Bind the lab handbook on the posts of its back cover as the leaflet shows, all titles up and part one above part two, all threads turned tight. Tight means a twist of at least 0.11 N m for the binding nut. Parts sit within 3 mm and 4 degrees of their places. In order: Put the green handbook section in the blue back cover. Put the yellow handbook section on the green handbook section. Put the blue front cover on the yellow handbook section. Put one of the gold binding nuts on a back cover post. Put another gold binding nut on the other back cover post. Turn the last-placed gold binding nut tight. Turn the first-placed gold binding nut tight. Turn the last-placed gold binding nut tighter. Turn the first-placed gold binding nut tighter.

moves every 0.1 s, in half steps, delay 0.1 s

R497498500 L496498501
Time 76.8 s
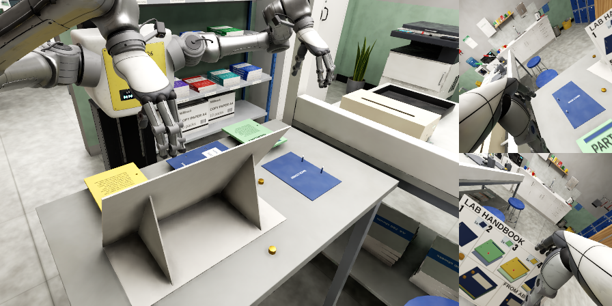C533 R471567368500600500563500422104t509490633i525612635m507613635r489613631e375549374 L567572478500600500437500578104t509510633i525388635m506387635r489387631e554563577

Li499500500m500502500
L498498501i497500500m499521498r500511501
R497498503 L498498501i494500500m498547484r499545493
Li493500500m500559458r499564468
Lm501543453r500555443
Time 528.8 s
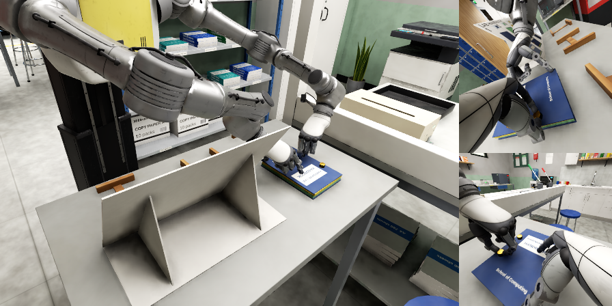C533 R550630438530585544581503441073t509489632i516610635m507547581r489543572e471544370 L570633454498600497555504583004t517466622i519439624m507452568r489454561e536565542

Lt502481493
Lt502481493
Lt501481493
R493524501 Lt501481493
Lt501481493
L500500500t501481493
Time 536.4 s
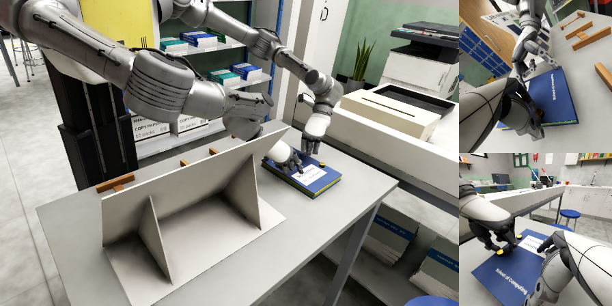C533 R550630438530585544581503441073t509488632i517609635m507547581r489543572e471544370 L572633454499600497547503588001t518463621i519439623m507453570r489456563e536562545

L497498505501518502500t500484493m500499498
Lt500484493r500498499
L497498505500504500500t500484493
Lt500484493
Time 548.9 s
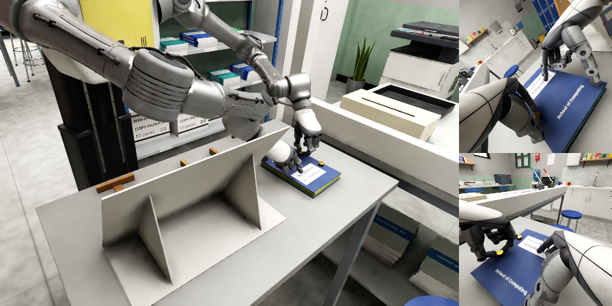C533 R550630438529585545582502442074t508488632i516608635m507547581r489543572e471544370 L569632457501600497463504593007t517467622i519435623m507453576r489456567e523572561

Lt499503500i499495500m500500501r500500501
Lm500500502r500500503
Lm500500502
Lm500500502r500500503
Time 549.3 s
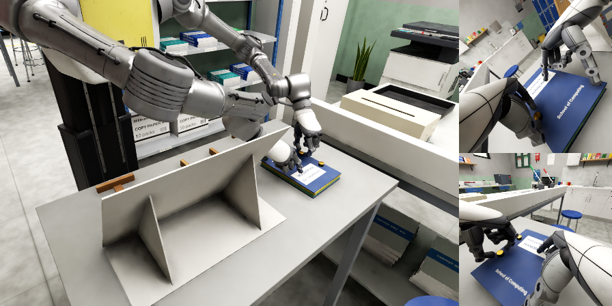C533 R550630438529585545582502442074t508488632i516608635m507547581r489543572e471544370 L569632457501600497463504593012t516470622i518430623m507453577r489456569e523572561

Lm500500502
Li500499500m500500502
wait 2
L500500500500474500500
L500504500500450500500
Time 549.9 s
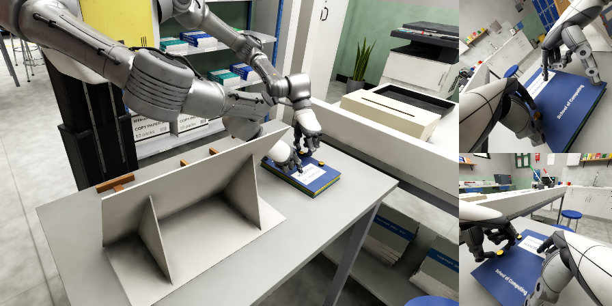C533 R550630438529585545582502442074t508488632i516608635m507547581r489543572e471544370 L570632457501600497457503590013t516470622i518429623m507453580r489456571e521574560

L496504498500438500500
L496500498500440500500
L499500498502460499500
L499500498502484499500
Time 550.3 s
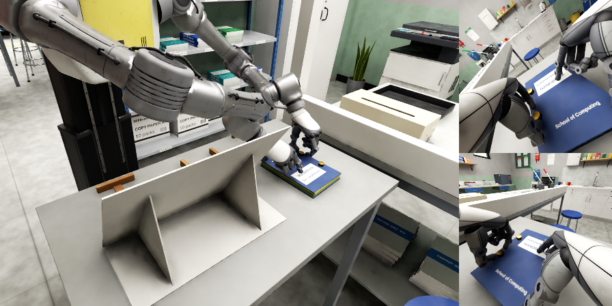C533 R550630438529585545582502442074t508488632i516608635m507547581r489543572e471544370 L569632457501600497428503569013t516470622i518429623m507453580r489456571e514585557

hold
hold
hold
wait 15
L500502497496500495500t500499500
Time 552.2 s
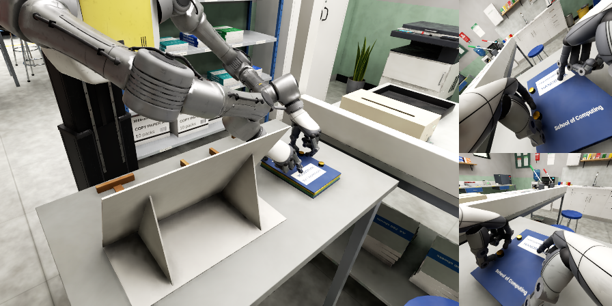C533 R550630438529585545582502442074t508488632i516608635m507547581r489543572e471544370 L569632457502600498426503567013t516470622i518429623m507453580r489456571e512587556

L500504497492500491500t500496500i500504500
L499504498t501496500
L497502500497498497500t501496500i501504500
Lt500501500i501504500
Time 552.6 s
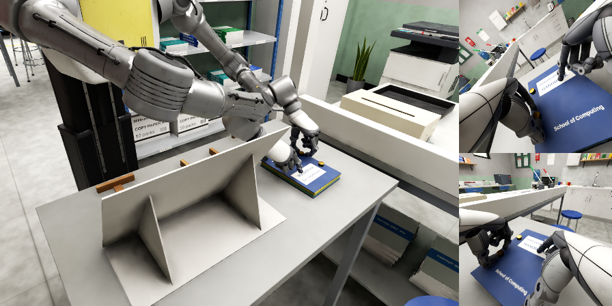C533 R550630438529585545582502442074t508488632i516608635m507547581r489543572e471544370 L570633457506600494426509567009t517467622i518432623m507453580r489456571e510589556

L499500498500500500500i501504500
L500500497i500504500
Li500504500
Li499500500
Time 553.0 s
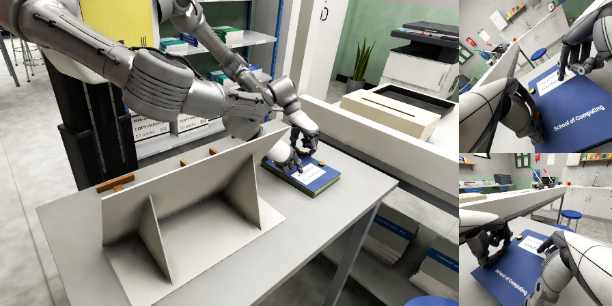C533 R550630438529585545582502442074t508488632i516608635m507547581r489543572e471544370 L570633456506600494426509567008t517469622i519436624m507453580r489456571e510589556

L499500498500502500500t501491498i501507497m500500499r500500499
L499500498500512500500t502483495i503515492m500500497r500500497
L500498500500522500500t502478492i504520488m500500496
L500498500500528500500t502480492r500500497
L500498500500530500500t502479492i504520489m500500497r500500497
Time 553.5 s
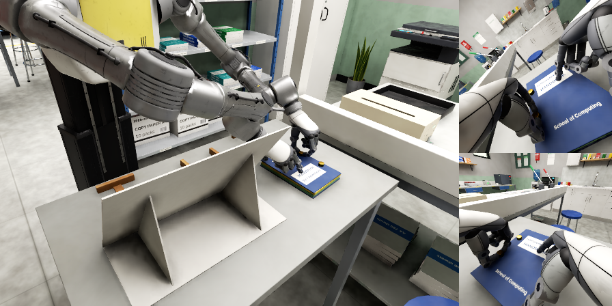C533 R550630438529585545582502442074t508488632i516608635m507547581r489543572e471544370 L569633456506600494431509572004t517466622i519438623m507453577r489456569e511587558

L500498500500528500500t502479492m500500497r500500497
L502498499500524500500t502479492m500500497r500500497
L502498499500520500500t502479492m500500497r500499497
L500498500500516500500t502479492m500500497r500499497
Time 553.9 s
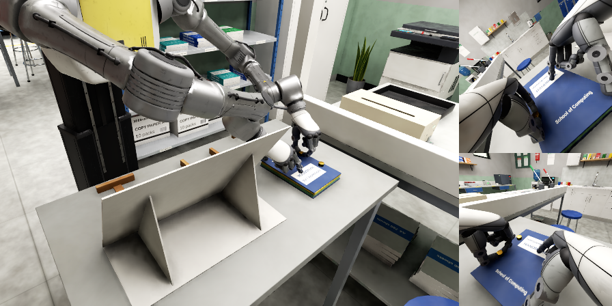C533 R550630438529585545582502442074t508488632i516608635m507547581r489543572e471544370 L569633456505600493446508584004t517466622i519438623m507453573r489456565e516579561

L500498500498510501500t502479492m500500497r500499497
Lt502479492m500499497
Lt502479492r499499498
Lt502479492m500499498
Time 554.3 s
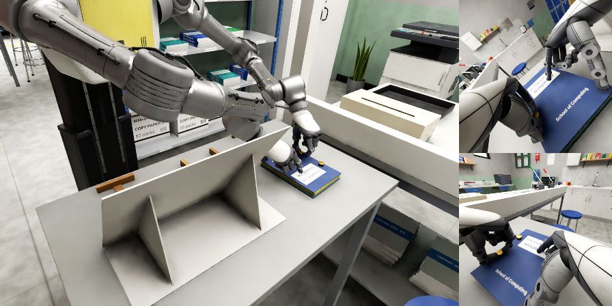C533 R550630438529585545582502442074t508488632i516608635m507547581r489543572e471544370 L569633456503600492453508588004t517466622i519438623m507453569r489455561e519576562

Lt502479492m500499499r500499499
Lt502479492
Lt501488496i502512494
Lt500499500i500501500m500501501
Lt500501500i500499500r499500500
hold
L500500500t500501499i500500499
Lt500501500i500500499
Lt499504500i499497500
Li499496500
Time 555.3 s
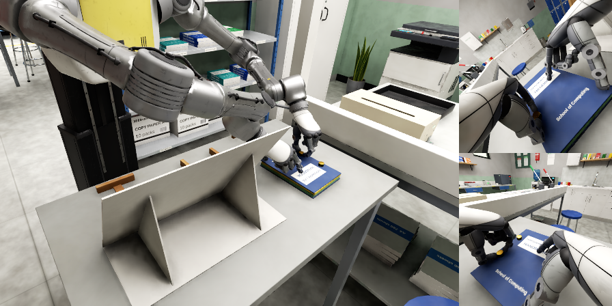C533 R550630438529585545582502442074t508488632i516608635m507547581r489543572e471544370 L570633456503600492453509588008t517468622i519435623m507453569r488454560e519576562

Lt500502500
Li500497500m500500502r501501502
Li500499500
hold
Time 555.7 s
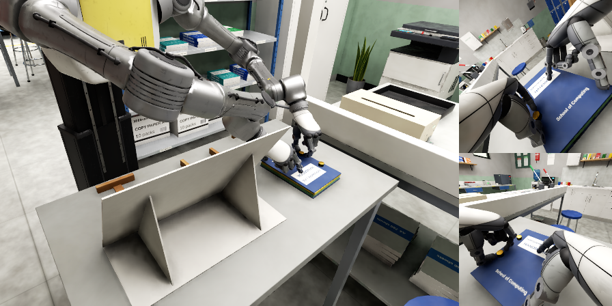C533 R550630438529585544582502442074t508488632i516608635m507547581r489543572e471544370 L570633457503600492453509588013t516471622i518431623m507453570r489454561e519576562

Li500499500m500500502r500501502
Lm500500504r500501504
Lt500499500m500500506r500501506
Li500499500m499500506r500501506
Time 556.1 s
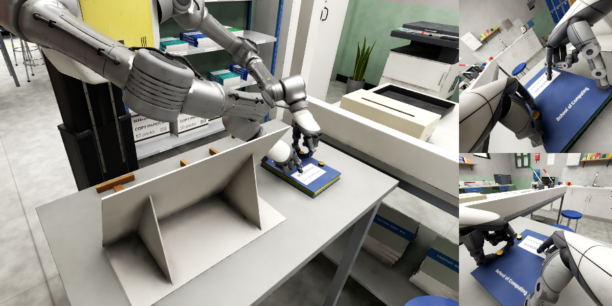C533 R550630438529585545582502442074t508488632i516608635m507547581r489543572e471544370 L570633457503600492453509588013t516471622i518430624m507453574r489456566e519576562

Ri495489501 Lm499500505r500501505
hold
Lm500500502r500500502
hold
Lm500500501
hold
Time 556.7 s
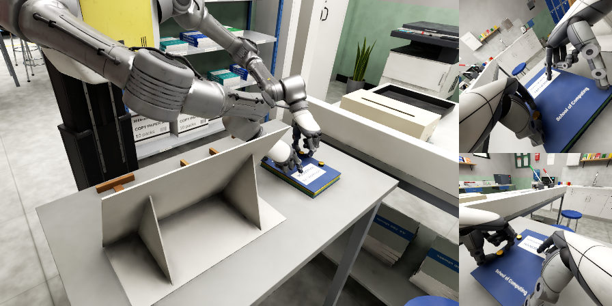C533 R550630438529585545582502442074t508488632i517608635m507547581r489543572e471544370 L570633456503600492453509588013t516470622i518429624m506453580r489457571e519576562

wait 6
Ri494489502
hold
hold
hold
L499500498502486499500
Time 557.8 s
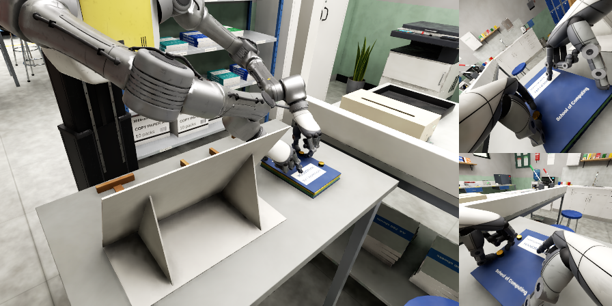C533 R550630438529585545582502442073t508488632i516607636m507547581r489543572e471544370 L570633456503600492453509588013t516470622i518429624m506453580r489457571e519576562

L499500498502470499500
Ri495490501 L496500498500464500500
L499498498499468498500t500499500i500502500
Ri494491501 L499498498499470498500t501496500i500505500
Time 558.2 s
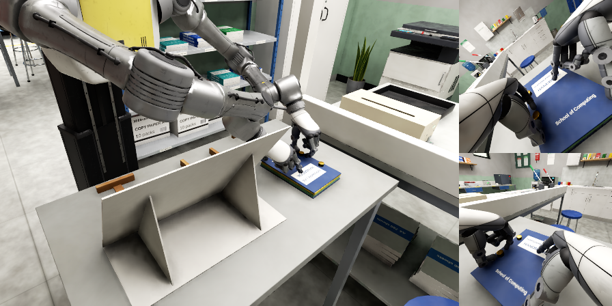C533 R550630438529585545582502442073t509488632i517608636m507547581r489543572e471544370 L569633457505600493437508577012t516470622i518429624m506453580r489457571e514582560

L499500498502472499500
L499500498502482499500t500496500i500505500
L499500498502492499500t500501500i501505500
Li501505500
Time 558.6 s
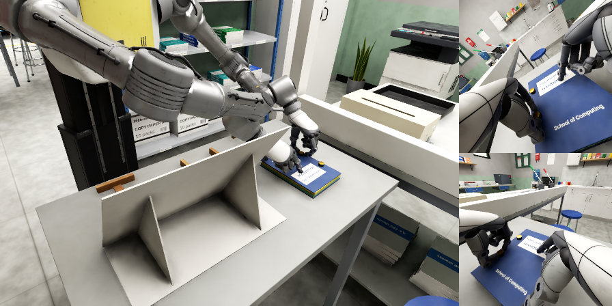C533 R550630438529585545582502442073t509488632i516608636m507547581r489543572e471544370 L570633457507600494426509567007t517467622i518434624m507453580r489457571e509589556

Lt500501500i501505500
Lt500495499i500504498
Lt501486496i502512493m500500497r500500497
Lt502479493i504519488
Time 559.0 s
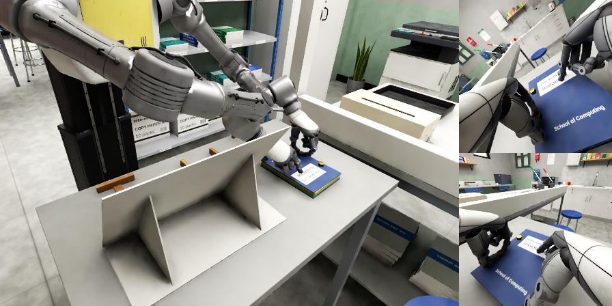C533 R550630438529585545582502442073t509488632i516608636m507547581r489543572e471544370 L570633457507600494426509566005t517466622i519437624m507453579r489457571e509589556

L499500498500504500500t502479492i504520488m500500496r500500497
Ri494491501 L499500498500514500500t502479492m500500497r500500497
L499500498500526500500t502479492i504520489m500500497r500500497
L500498497500532500500t502479493m500500497r500500497
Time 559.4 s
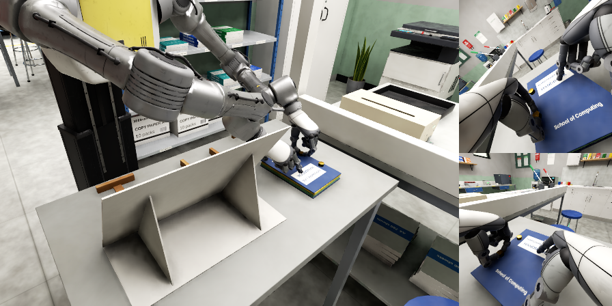C533 R550630438529585545582502442073t509488632i516608636m507547581r489543572e471544370 L569633457506600494430509571003t517465621i519437623m507453575r489457567e510588557

Ri494492500 L500498497498532501500t502480493m500500497r500499497
L500498497498534501500t502479492m500500497r500499497
L500500497500534500500t502479492m500500497r500499497
Ri494491501 L499500498500534500500t502479492m500500497r500499497
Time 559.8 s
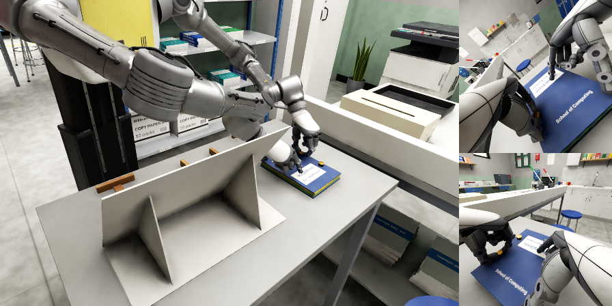C533 R550630438529585545582502442074t509488632i516608635m507547581r489543572e471544370 L570633456504600492451509587003t517465621i519438623m507453571r489455563e518577561

Ri495490501 L499500498500534500500t502479492m500499497
Ri495489502 L500500497500534500500t502479492r500499499
L500498497500532500500t502479492m500499499r500498499
L500498497498528501500t502479492
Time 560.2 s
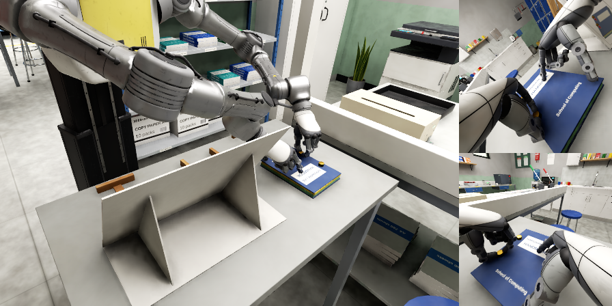C533 R550630438529585544581502442073t509488632i517608635m507547581r489543572e471544370 L570633456503600492473509596004t517465621i519437623m507452568r489454561e525567562

L500498497498526501500t502479492
L500498497500522500500t502479492
L500498497500516500500t502479492
Lt502479492
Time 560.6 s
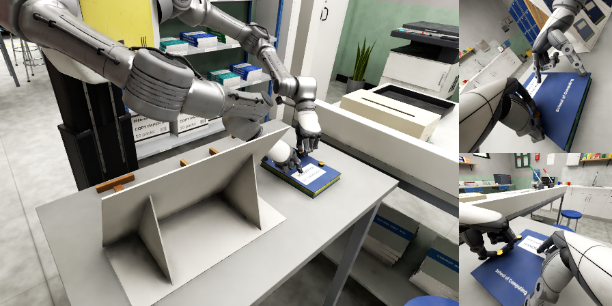C533 R550630438529585544581502442073t509488632i517608635m507547581r489543572e471544370 L569633456501600491487509599004t517465622i519437623m507452568r489453560e529561561

L499498498500504500500t502479492
Lt502479492
Lt502479492
Lt502479492
Lt502479492
Lt501488496i502512494
Lt500499500i500501500
Lt500501500i500499500
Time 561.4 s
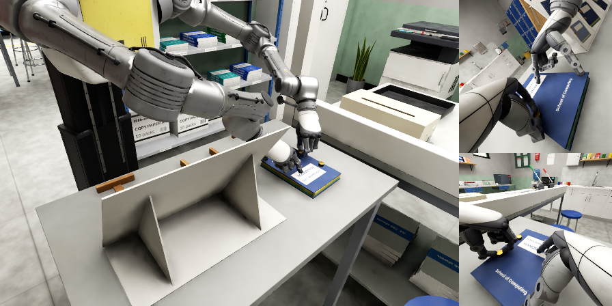C533 R550630438529585544581502442073t509488632i517608635m507547581r489543572e471544370 L569633456501600491489509599004t517465622i519437624m507452568r489453560e530560561

hold
Ri494489501 Lt500500499i500500499
Lt500501500i500499500
Lt500504500i500496500
Li500496500
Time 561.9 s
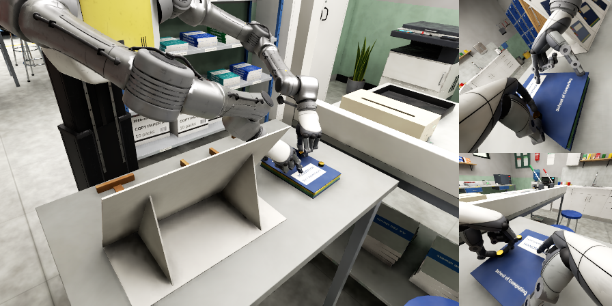C533 R550630438529585544581502442074t508488632i516608635m507547581r489543572e471544370 L570633456501600491490509599009t517468622i519434624m507452568r489453560e530560560

Lm500500501r500500501
L500500500t500501500i499497500m500501506r500502505
Lt500499500
Lm500500507r500501506
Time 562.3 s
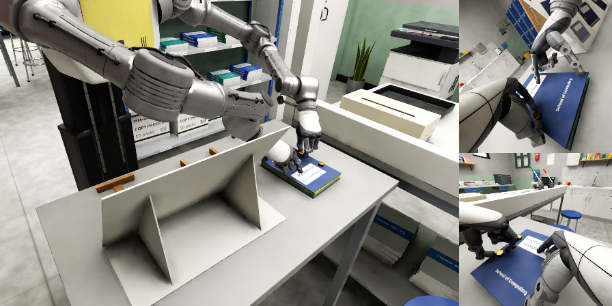C533 R550630438529585544581502442074t508488632i516608635m507547581r489543572e471544370 L570633456501600491490509599013t516471622i518430624m507453573r489455564e530560561

Lm500500506r500501506
Lm500500506r500501505
Lr500502504
Lr500501502
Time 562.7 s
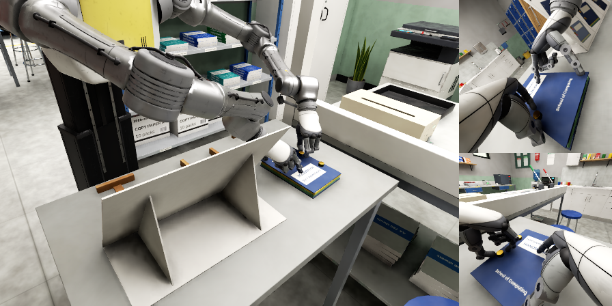C533 R550630438529585544581502442074t508488632i516608635m507547581r489543572e471544370 L570633456501600491490509599012t516470622i518429624m507453579r489456570e530560561

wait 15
Ri495490501 Li500501500
Lt500497501i500504500
Lt501496501i501505500
Lt501495500i501506500
Lt501494500i501506500
Lt500499500i500505500
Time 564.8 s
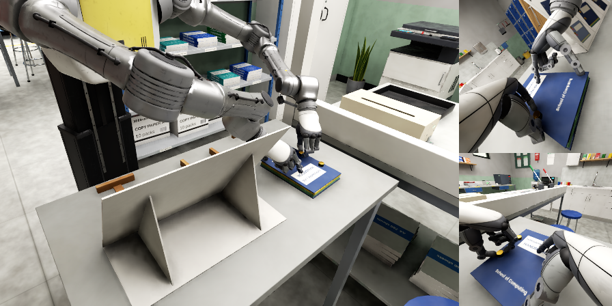C533 R550630438529585544581502442074t508488632i517608635m507547581r489543572e471544370 L570633456501600491490509599007t517467623i519434624m507453580r489457571e530560561

Lt500495499i500505498
Lt501487495i502512493m500500497r500500498
Lt502478491i504519488r500500497
Lt502477490i504520488m500500496r500500497
L497500497t502477491i504520489m500500497r500500497
Lt502478491m500500497r500500497
Lt502478491m500500497r500500497
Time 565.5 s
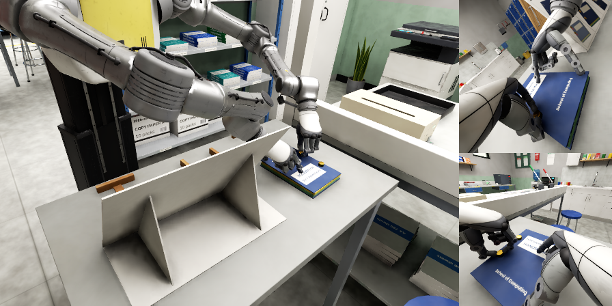C533 R550630438529585544581502442074t508488632i517608635m507547581r489543572e471544369 L570633456501600491490509599003t517464622i520437623m507453576r489456568e530560560

Lt502478491m500500497r500499497
Lt502478491m500500497r500499497
Lt502478491m500500497r500499497
Lt502478491m500500497r500499497
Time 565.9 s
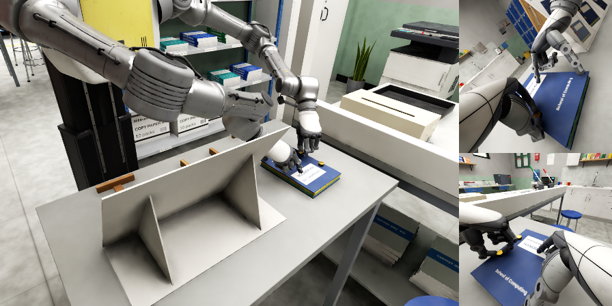C533 R550630438529585544581502442074t508488632i517608635m507547581r489543572e471544369 L570633456501600491490509599003t517464622i519437623m507453572r489456563e530560560

L497500497501510502500t502478491m500499497
L497500497501524502500t502478491r500499498
L497500497500536500500t502478491r500499499
L499500498500540500500t502478491m500499499
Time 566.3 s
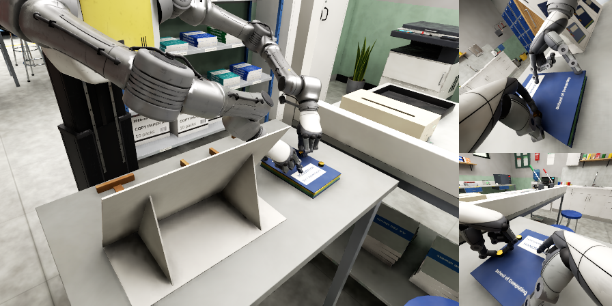C533 R550630438529585544581502442074t508488632i517608635m507547581r489543572e471544369 L570633456500600491500509600004t517464622i519437623m507452568r489454561e533557558

L499500498500534500500t502478491
L497500497500526500500t502478491i504521488
L496498498500520500500t502478491
L496498498500514500500t502478491
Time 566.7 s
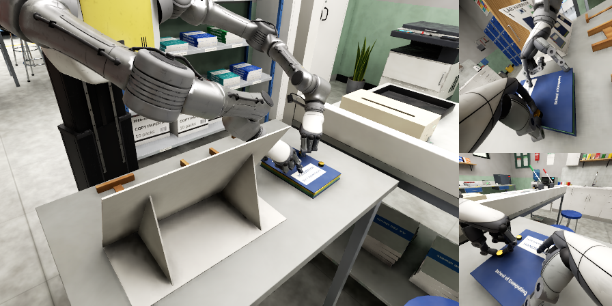C533 R550630438530585544581502442074t508487632i517608635m507547581r489543572e471544369 L570633456498600491520509597004t517464622i519437623m507451568r489454560e535557554

L496500498500508500500t502478491
Lt502478491
L496500498500502500500t502478491
Lt502478491
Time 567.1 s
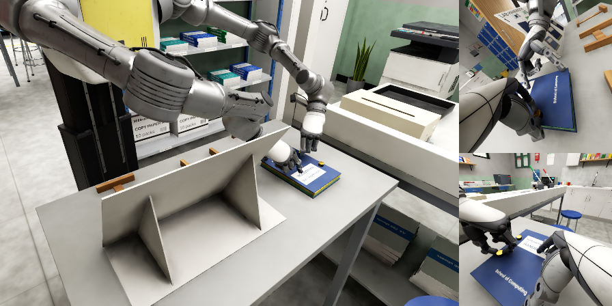C533 R550630438530585544581502442074t508487632i517608635m507547581r489543572e471544369 L570633456498600491527509596004t517464622i519437623m507451568r489454560e536557553

Lt502478491
Lt502478491
Lt502478491
Lt502478491
Lt502478491
Lt502478491
Lt502478491
Lt502478491
Lt502478491
L499498498t502478491
Lt502478491
Lt502478491
Lt502478491
Lt501480492i503519489
Lt500491497i501509496
Lt500501500i499500500
Li499500500
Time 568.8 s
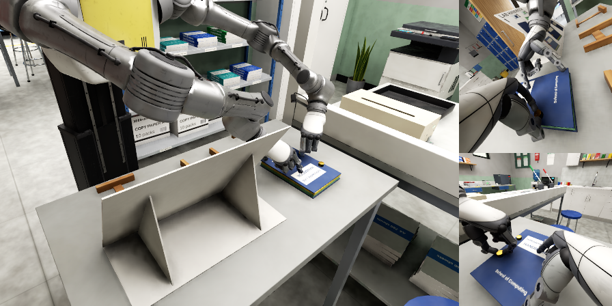C533 R550630438530585544581502442074t508487632i517608635m507547581r489543572e471544369 L570633456498600491528509596005t517465622i519436624m507451568r489454560e536557553

L497500500t500501500i500499500
hold
Lt500501500i500498500
Lt499505499i499494499m500501502r500501502
Lt499505500i499493499m500501506r500501505
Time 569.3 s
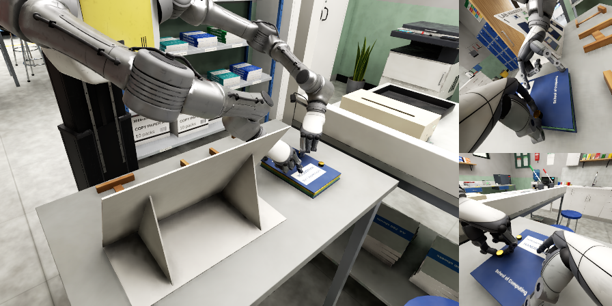C533 R550630438530585544581502442074t508488632i517608635m507547581r489543572e471544370 L570633456498600491528509596009t517467622i519433624m507451568r489454561e535557553

Li499496500r500501506
Lt500500501m500500506r500501506
Lm500500506r500501506
Lm500501506r500501505
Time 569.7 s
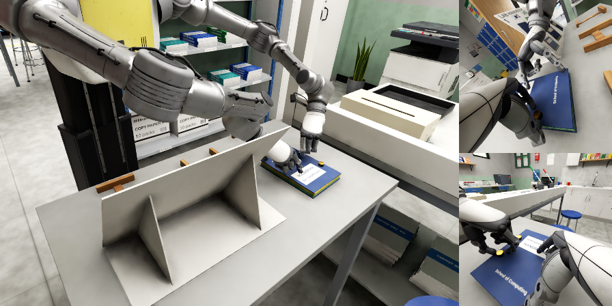C533 R550630438530585544581502442074t508488632i517608635m507547581r489543572e471544370 L570633456498600491528509596013t516470622i518429624m507452576r489456568e535557553

Ri494489501
hold
Lm500500501
hold
Lt500499500
hold
hold
hold
hold
hold
hold
hold
hold
hold
Lt500501500
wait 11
L497498500506500498500
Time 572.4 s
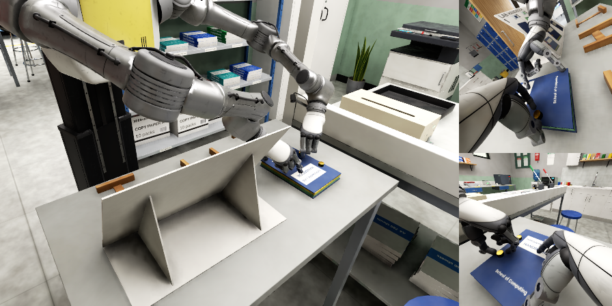C533 R550630438530585544581502442074t508488632i516608635m507547581r489543572e471544370 L570633456498600491528509596012t516470622i518429624m507453580r489456571e535557553

L497498500512498498500
L496498498509484498500
L497498500504466499500
L497500503502442499500
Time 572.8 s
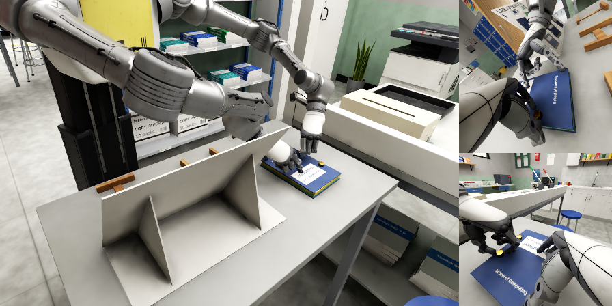C533 R550630438530585544581502442074t508487632i516608635m507547581r489543572e471544370 L570632456499600496524504597013t516470622i518429624m507453580r489456571e536556553

L498500501500424500500
L493500498498414501500
L495498497499412498500e432602519
L497498497497422497500
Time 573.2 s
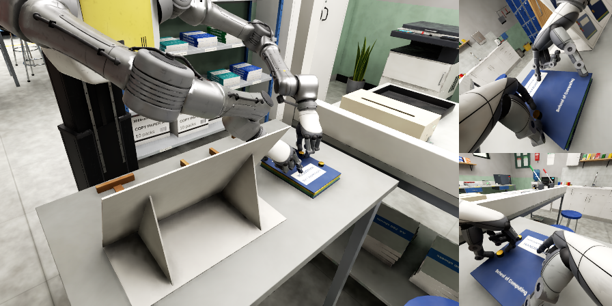C533 R550630438530585544581502442074t508487632i516608635m507547581r489543572e471544370 L569633457499600498475502597013t516470622i518429624m507453580r489456571e530560560

L500500500497438497500
Ri495490501 L500500500500464497500
hold
hold
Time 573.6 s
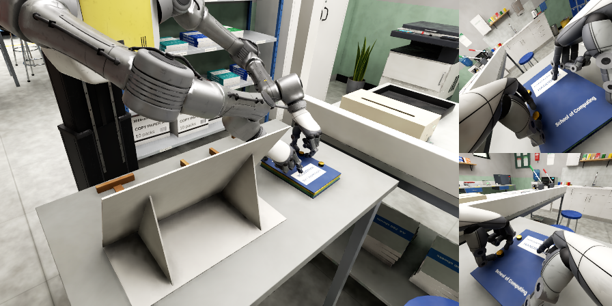C533 R550630438530585544581502442074t508488632i516608635m507547581r489543572e471544370 L569632457501600497437503577013t516470622i518429624m507453580r489456571e519577560

R494522500
L500500500
hold
L500500500500494500500t500497500i500503500
L500500500500480500500t501495500i501505500
L499500498500472500500i501505500
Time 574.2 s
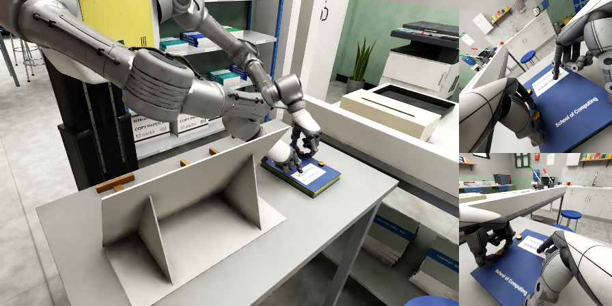C533 R550630438529585544581502442074t508487632i517608635m507547581r489543572e471544370 L569632457502600497435503576012t516470622i518429624m507453580r489456571e519578559

Lt501495500i501506500
L499500498502492499500t500499500i500505500
L499500498i500505500
L499500498500500500500t501493498i501506497m500500499r500500499
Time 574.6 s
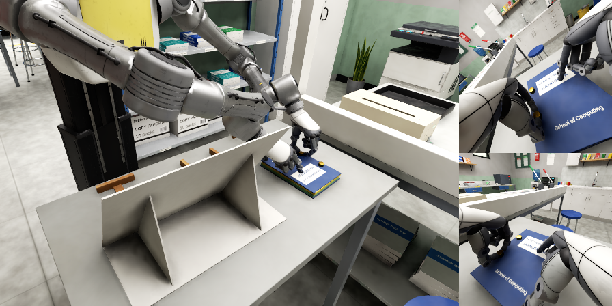C533 R550630438529585544581502442074t508488632i516608635m507547581r489543572e471544370 L569632457503600498425503566006t517466623i519435625m507453580r489456571e516582557

Lt502484494i503514492m500500497r500500497
Lt502477490i504520487m500500496
Lt502477491r500500497
L499502498500504500500t502477491i503518490m500500497r500500497
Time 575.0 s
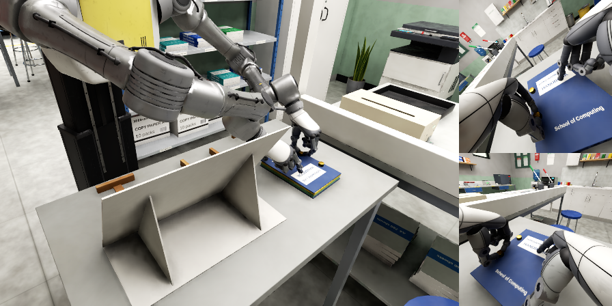C533 R550630438529585544581502442074t508488632i516608635m507547581r489543572e471544370 L569632457503600497426504567003t517464622i520438622m507453577r489456568e516582557

L499502498500512500500t502478491m500500497r500500497
Ri495489502 L499504498500520500500t502478491m500500497r500500497
L499504498500524500500t502478491m500500497r500499497
L499504498500524500500t502478491m500500497r500499497
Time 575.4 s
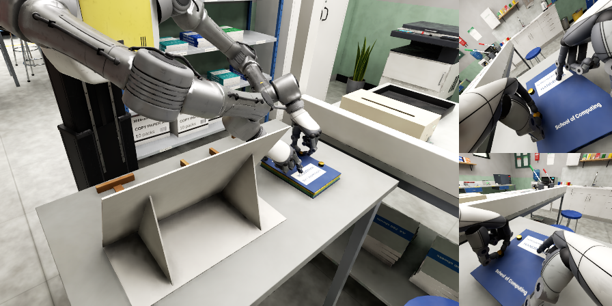C533 R550630438529585544581502442074t508488632i516608635m507547581r489543572e471544370 L569632457502600497432504574002t517464622i519438623m507453573r489456565e518578559

L500504497500524500500t502478491m500500497r500499497
L500504497500524500500t502478491m500500497
L499504498501524502500t502478491m500499498r500499498
Ri495490501 L499504498501524502500t502478491m500499498
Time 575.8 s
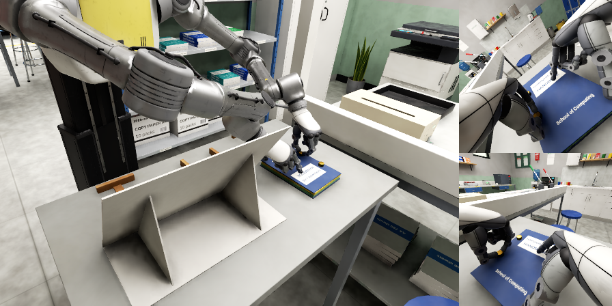C533 R550630438529585544581502442073t509488632i516608636m507547581r489543572e471544370 L569632457502600497445504583002t517464622i519438623m507453569r489455562e522572561

L499504498500526500500t502478491m500499499r500499499
L499504498500526500500t502478491m500499499
L497506497500522500500t502478491
L497506497500520500500t502478491i504519489
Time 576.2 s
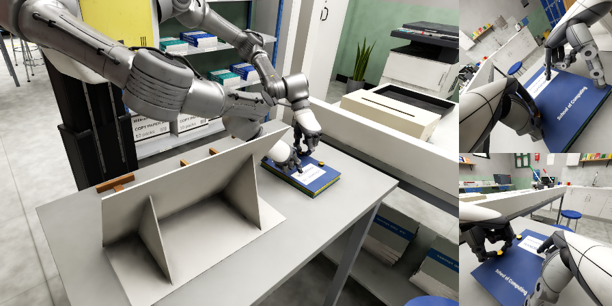C533 R550630438529585544581502442074t509488632i516608635m507547581r489543572e471544370 L570632457501600497460504592003t517464622i519437623m507452568r489454560e526566561

L497506497500516500500t502478491
L499506498501510502500t502478491
L497506497501506502500t502478491
Lt502479491
